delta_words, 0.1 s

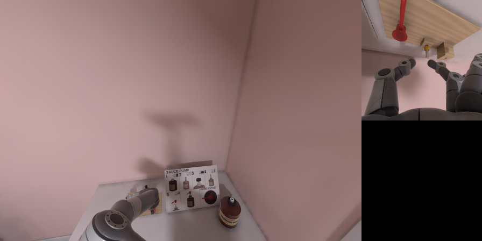R -256 851 601, -34 74 59, -88 -3 -47, 29, tips 0 -28 176, 30 124 158, 0 25 178, -30 120 161. Base. Camera 979, 0 39 92, 100 0 0

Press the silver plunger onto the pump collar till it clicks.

R left 19 down 8 away 13 tipaway 2 ccw 6 tipright 1 open 1t500500500i500502499m500500500r500505495
